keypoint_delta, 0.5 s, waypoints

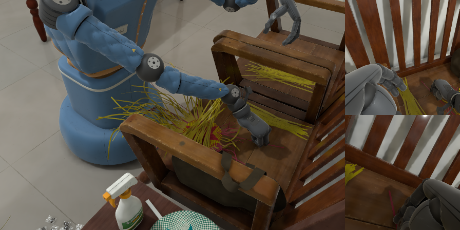R 325 846 704, 25 97 -5, 61 -20 -76, 0, tips 24 43 81, 23 46 123, 6 44 75, -13 40 66. L 362 538 929, -48 83 -28, -79 -26 56, 60, tips 17 -9 124, 27 -85 125, 6 -85 125, -16 -85 121. Camera 859, 0 71 71, 100 0 0

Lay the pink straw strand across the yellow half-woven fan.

R496501501496501500497501500t500501500i500502500m500500500r500500500 L500500500504502497497500502t500500500i500500500m500500500r500500500
